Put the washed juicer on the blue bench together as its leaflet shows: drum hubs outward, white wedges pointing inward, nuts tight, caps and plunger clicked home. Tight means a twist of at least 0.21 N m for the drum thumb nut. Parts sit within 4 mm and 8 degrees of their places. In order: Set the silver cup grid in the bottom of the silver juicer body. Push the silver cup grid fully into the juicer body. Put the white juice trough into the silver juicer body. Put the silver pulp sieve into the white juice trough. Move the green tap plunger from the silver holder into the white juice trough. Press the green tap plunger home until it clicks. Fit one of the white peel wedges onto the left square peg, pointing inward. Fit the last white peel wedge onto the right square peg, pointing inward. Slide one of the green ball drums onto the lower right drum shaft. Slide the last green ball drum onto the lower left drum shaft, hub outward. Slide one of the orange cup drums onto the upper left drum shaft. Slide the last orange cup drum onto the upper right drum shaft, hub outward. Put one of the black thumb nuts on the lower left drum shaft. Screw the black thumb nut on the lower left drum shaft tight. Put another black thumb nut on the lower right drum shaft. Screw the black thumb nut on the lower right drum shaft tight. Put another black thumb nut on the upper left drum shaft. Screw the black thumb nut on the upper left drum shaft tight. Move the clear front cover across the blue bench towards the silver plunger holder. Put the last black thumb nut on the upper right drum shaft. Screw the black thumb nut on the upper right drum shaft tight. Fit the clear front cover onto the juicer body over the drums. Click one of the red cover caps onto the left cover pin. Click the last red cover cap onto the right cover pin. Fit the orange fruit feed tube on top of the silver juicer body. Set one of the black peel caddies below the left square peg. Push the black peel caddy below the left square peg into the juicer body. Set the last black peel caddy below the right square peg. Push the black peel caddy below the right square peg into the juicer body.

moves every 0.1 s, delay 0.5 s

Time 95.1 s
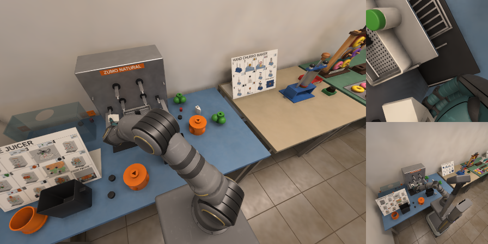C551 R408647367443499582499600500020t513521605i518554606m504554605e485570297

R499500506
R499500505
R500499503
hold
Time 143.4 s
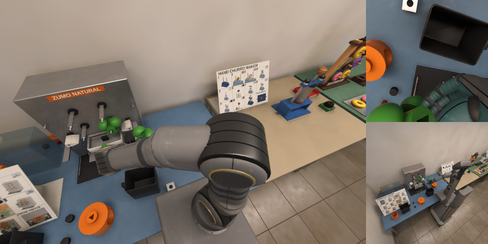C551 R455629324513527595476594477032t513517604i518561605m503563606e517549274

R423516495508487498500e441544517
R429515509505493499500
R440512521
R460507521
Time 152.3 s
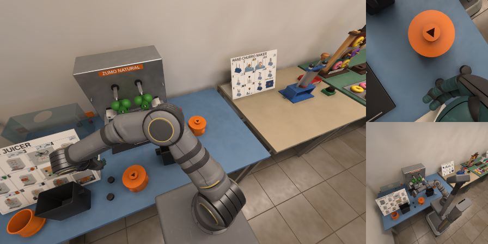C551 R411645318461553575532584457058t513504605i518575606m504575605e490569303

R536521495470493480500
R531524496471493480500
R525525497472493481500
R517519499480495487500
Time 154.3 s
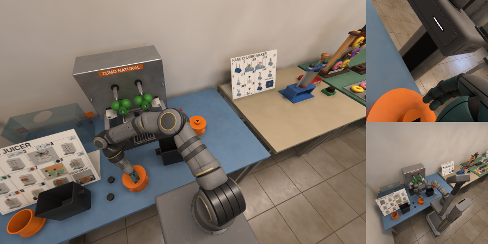C551 R441674309500600500567499426058t513504605i518575606m504575605e493595324

Rt500504500i500496500m500495500
R500500501i500496500
Rt500504500i500496500m500495500
Rt500504500i500496500m500495500
Ri500495500m500495500
Rt500504500i500495500m500495500
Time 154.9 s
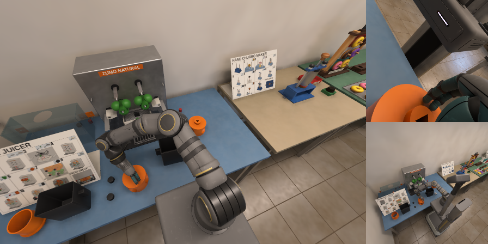C551 R441676309500600500567500426057t513504605i518574606m504574605e492597324

Rt500504500i500495500m500495500
Rt500504500i500495500m500495500
Rt500504500i500494500m499500500
Rt500504500i500494500m500501500
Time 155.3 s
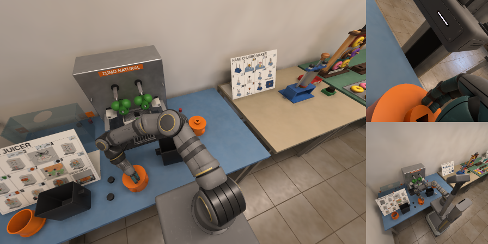C551 R441676309500600500567500426047t513509605i518570606m504568605e492597324

Rt499500500i500494500
Rt500509498i499493498m500496499
Rt501520495i499487496m500492498
R501499501t502528492i499483495m500490497
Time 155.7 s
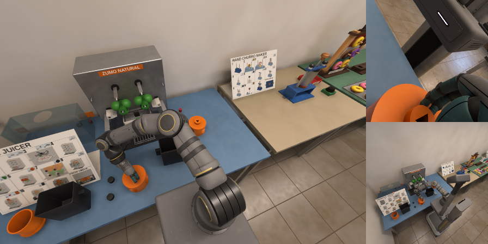C551 R441676309500600500567500426038t513513605i518565606m504563605e492597324

R501490500t501519495i500487497m500494498
R501482500t501518496i500488497
R501482500t502519495i499487497m501493498
R501487500t502522494i499485496m501492498
Rt502525493i499484496
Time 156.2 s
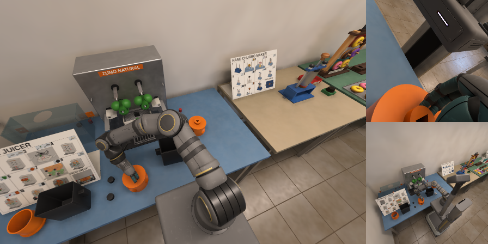C551 R441676309500600500567500426034t513515604i518561605m503562605e492597324

Rt502526492i499483495m500491497
hold
hold
R501493501503501502500
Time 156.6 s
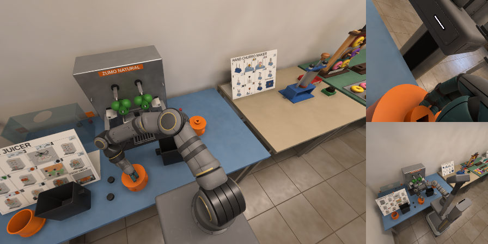C551 R441673309500600500567500426033t513516604i518561605m503562605e493594324

R501487502507502504500
R500479504512503507500
R501472507515503510500e519468495
R500465511519504512500
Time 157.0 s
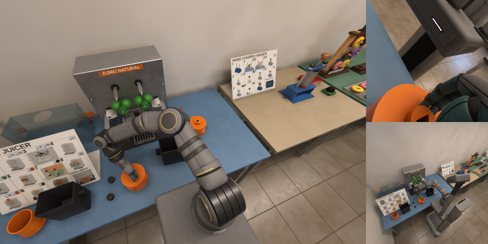C551 R441672309500600500567500426032t513516604i517561605m503562605e493594324

R500459516523505515500
R499453521527505517500
R498450525529506518500
R497449528530506518500
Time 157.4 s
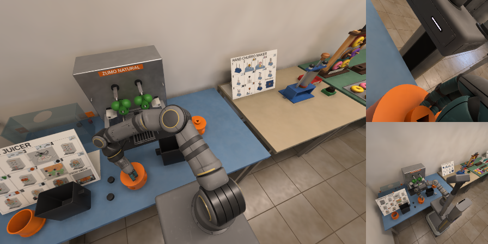C551 R441669310497600506566507425032t513516604i517561605m503562605e495590323

R497450530530506519500
R497451531531506519500
R496452532531506519500
R496454533531506519500
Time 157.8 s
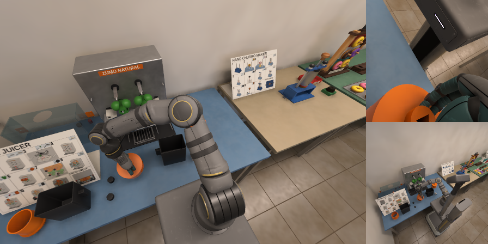C551 R440656315482593531558535427032t513517604i517561605m503562605e504575319

R495456534531506519500
R495460534530506519500
R495465533528506518500
R495472529525505516500
